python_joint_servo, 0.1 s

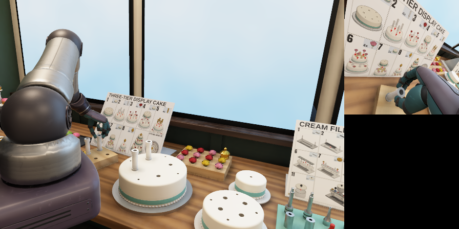R joints -66 70 9 55 -54 60 109, 389 574 913, 0 0 -100, 98 -18 0, 17, tips 15 32 123, 24 63 125, 6 65 125, -10 40 63, -21 39 57. Torso joints 784. Base. Camera -14 -501 1343, 59 76 -28, 80 -60 4
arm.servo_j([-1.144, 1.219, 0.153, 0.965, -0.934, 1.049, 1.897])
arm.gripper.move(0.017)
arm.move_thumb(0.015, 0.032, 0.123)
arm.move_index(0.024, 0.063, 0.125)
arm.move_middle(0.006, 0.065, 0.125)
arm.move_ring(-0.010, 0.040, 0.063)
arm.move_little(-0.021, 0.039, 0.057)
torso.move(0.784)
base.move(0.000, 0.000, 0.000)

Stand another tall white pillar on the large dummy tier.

arm.servo_j([-1.139, 1.168, 0.159, 0.983, -0.921, 1.072, 1.872])
arm.gripper.move(0.003)
arm.move_thumb(0.016, 0.039, 0.122)
arm.move_index(0.023, 0.058, 0.124)
arm.move_middle(0.006, 0.061, 0.124)
arm.move_ring(-0.010, 0.040, 0.060)
arm.move_little(-0.020, 0.040, 0.056)
